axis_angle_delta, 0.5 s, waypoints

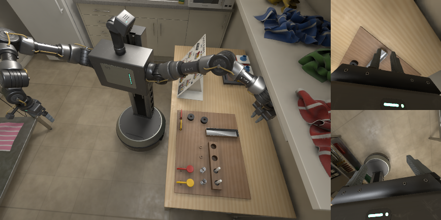R 511 -301 154, 0 0 -100, 0 -100 0, 110. L 178 851 169, 0 0 -100, 77 64 0, 26. Base. Camera 765 474 949, -53 -14 -84, -28 96 2

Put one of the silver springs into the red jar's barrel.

right position: 0.0 0.1 0.0
left position: 3.7 -2.5 2.2; rotation: -0.97 0.22 0.01 0.1; gripper: 4.0
base: 0.0 0.0 0.0
